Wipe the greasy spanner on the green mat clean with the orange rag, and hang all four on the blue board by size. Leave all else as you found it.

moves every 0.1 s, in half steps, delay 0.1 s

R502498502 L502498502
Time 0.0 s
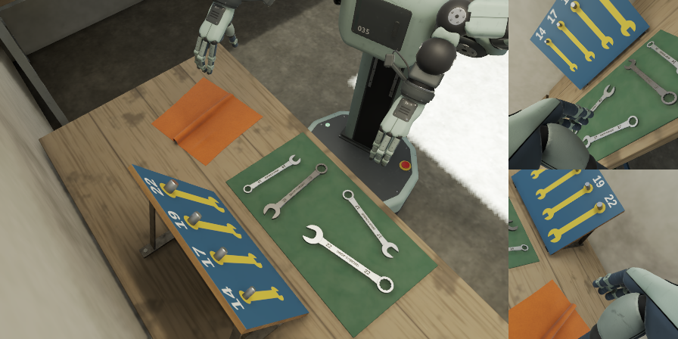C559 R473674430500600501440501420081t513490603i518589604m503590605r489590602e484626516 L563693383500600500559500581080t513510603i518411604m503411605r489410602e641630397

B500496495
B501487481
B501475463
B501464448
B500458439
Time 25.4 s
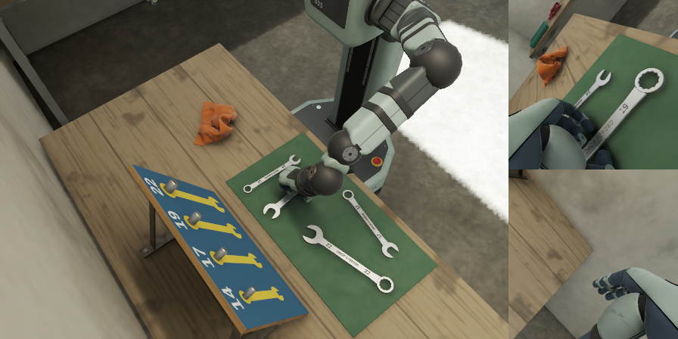C559 R437674489500600501419501442081t513490603i518589604m503590605r489590602e473626567 L516730373504600495568493427017t514481591i514440591m505463562r492466555e578649394

Li500500501
Li500500501
hold
Li500500501
Lt500498500i500501501
L502504502500500498500t500495500i500504501
hold
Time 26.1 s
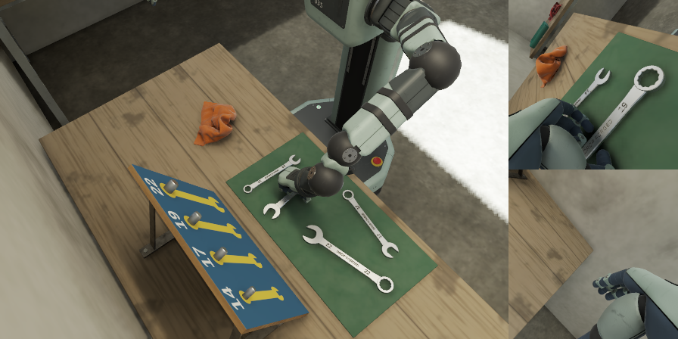C559 R437674489500600501419501442081t513490603i518589604m503590605r489590602e473626567 L515731373504600495568494427016t514480591i514441591m505463562r492466555e578650394

Li500504501
L506504499t500498500i500504501
Li500505501
Lt500498499
Lt500498500i500505500
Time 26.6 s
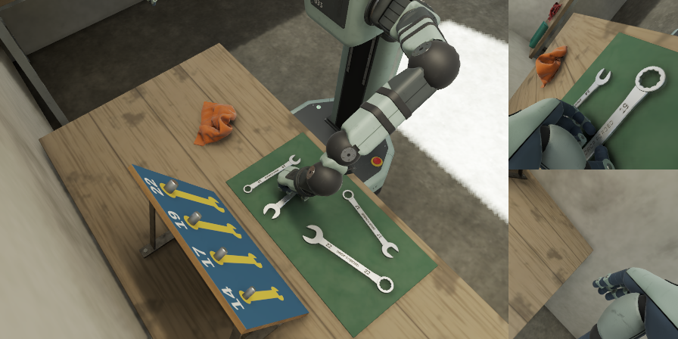C559 R437674489500600501419501442081t513490603i518589604m503590605r489590602e473626567 L515731374504600495567493426009t514476591i514445592m505463562r492466555e578649394

Lt500497500i500505500
Lt500502500i501505500
Lt501499499i501503499
Lt501495497i501506497m500500497r500500498
Lt501490495i501508495
Li501508496r500500497
Lt501491496i502509496m500500497
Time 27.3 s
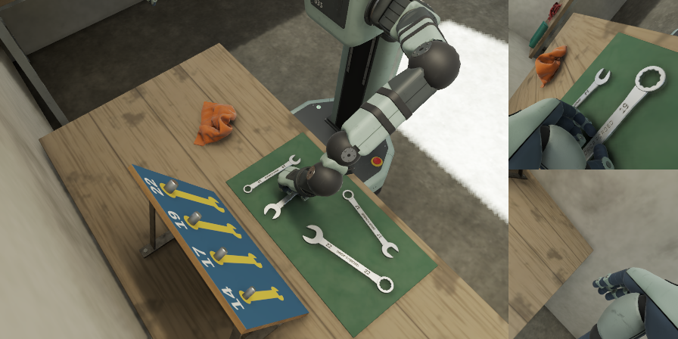C559 R437674489500600501419501442081t513490603i518589604m503590605r489590602e473626567 L515731374504600495567493426006t515474590i515448591m505463560r492466554e578650394

Lr500500498
Lm500500497r500500498
Lr500502498
Lr500502498
hold
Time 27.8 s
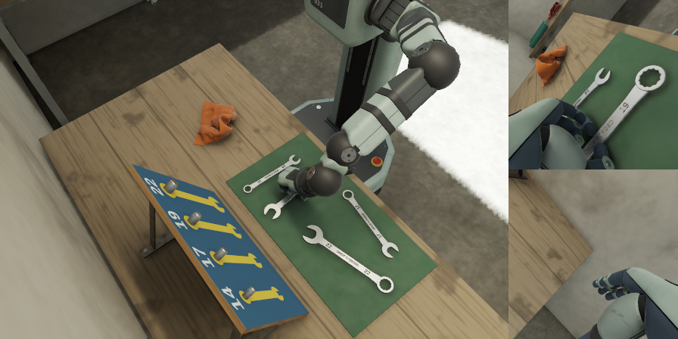C559 R437674489500600501419501442081t513490603i518589604m503590605r489590602e473626567 L515731373504600495568493427006t515474590i516448591m505463556r492467551e578650394

hold
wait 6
L499484494
L492464487500498500500
L476448480495484507500
L469446475492468514500e524500498
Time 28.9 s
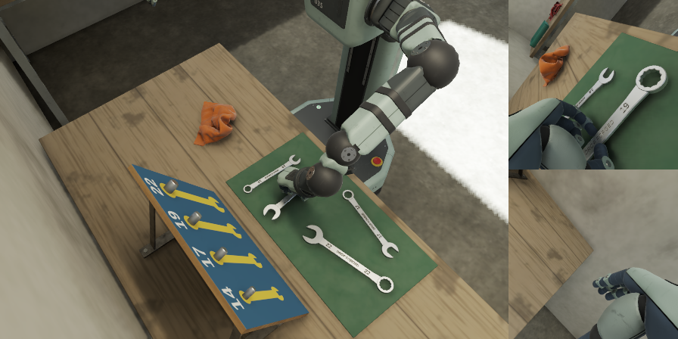C559 R437674489500600501419501442081t513490603i518589604m503590605r489590602e473626567 L515728372505600495568493427006t515474590i516448592m505463556r492468549e577649395

L471454475491454520500
L476466478492446522500
L480474481492444526500
L483478483495444527500
L485480486497444527500
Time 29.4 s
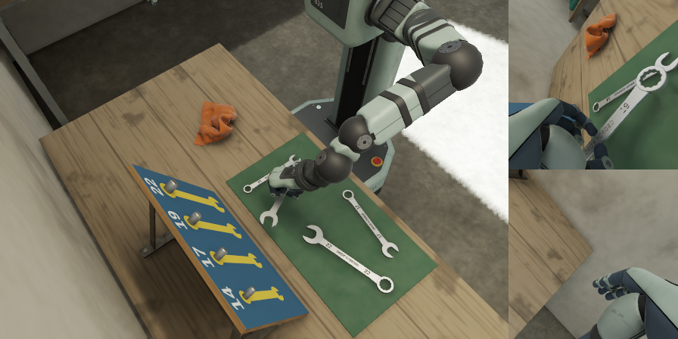C559 R437674489500600501419501442081t513490603i518589604m503590605r489590602e473626567 L507718365491599488592503461006t515474590i516448592m505463556r492468549e590650394

L483482487499444529500
L484482489499444531500
L486484488501444530500
L488484488504444532500
L488484488506446532500
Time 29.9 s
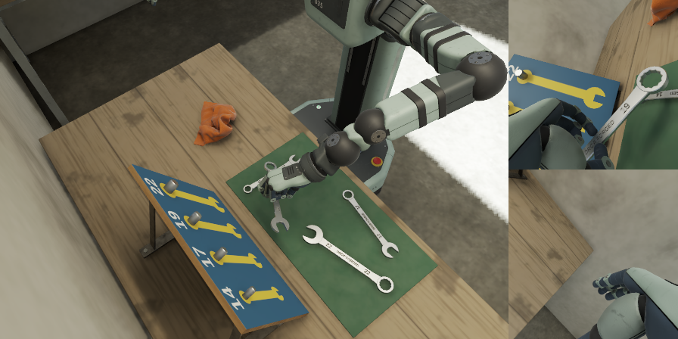C559 R437674489500600501419501442081t513490603i518589604m503590605r489590602e473627567 L501713361474594479595529511006t515474590i516448592m505463556r492468549e602657393

L488484490508448533500
L486484490508450535500
L488486490510450537500
L488484490512450536500e472504493
L486484490515450538500
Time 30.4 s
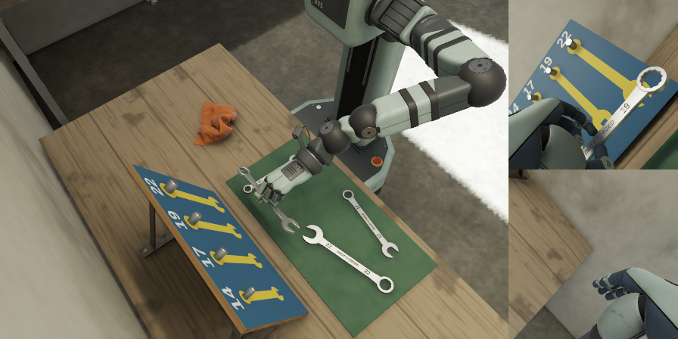C559 R437674489500600501419501442081t513490603i518589604m503590605r489590602e473626567 L497710357458586471566551555006t515474590i516448592m505463556r492468549e602660392

L486484490517452540500
L486482490517454540500
L486482488519456541500
L486482488522458543500
L486484488524458543500
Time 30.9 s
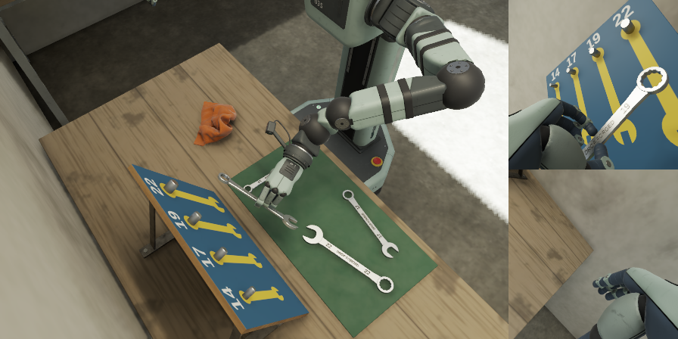C559 R437674489500600501419501442081t513490603i518589604m503590605r489590602e473627567 L493706353444574463516554583006t515474590i516448592m505463556r492468549e590659391

L486482488526460542500
L484480489526462544500
L483478487528464544500
L483476485528466544500
L482470481528468544500
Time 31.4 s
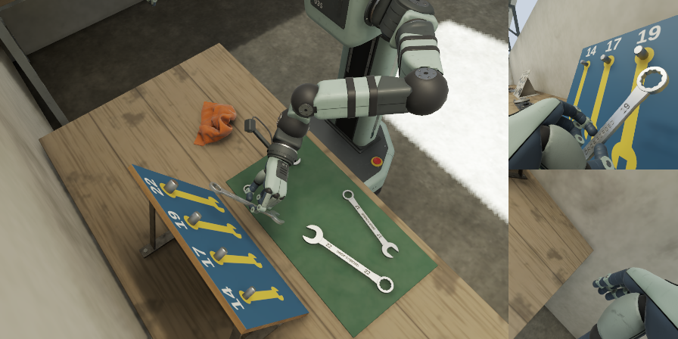C559 R437674489500600501419501442081t513490603i518589604m503590605r489590602e473627567 L488700349432559457468529590006t515474590i516448592m505463556r492468549e575663390

L480468479527472540500
L475470474521480529500
L473476474511490516500
L483486485503496508500
hold
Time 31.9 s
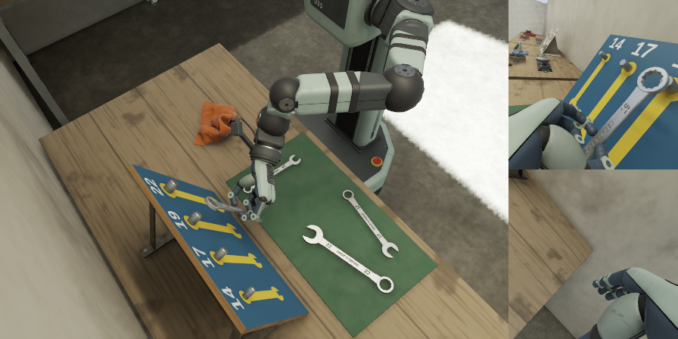C559 R437674489500600501419501442081t513490603i518589604m503590605r489590602e473627567 L481693342426547453446498584006t515474590i516448592m505463556r492468549e565662393

L500496502
hold
hold
L493500497498500502500
L486500492499500504500
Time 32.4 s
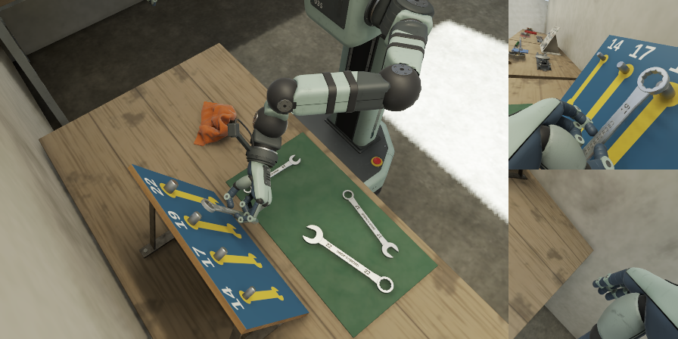C559 R437674489500600501419501442081t513490603i518589604m503590605r489590602e473627567 L480692341425546453445497584006t515474590i516448592m505463556r492468549e564662393

L486500492
L491500495501498504500
L493502497
L495502497498500500500
L495502495
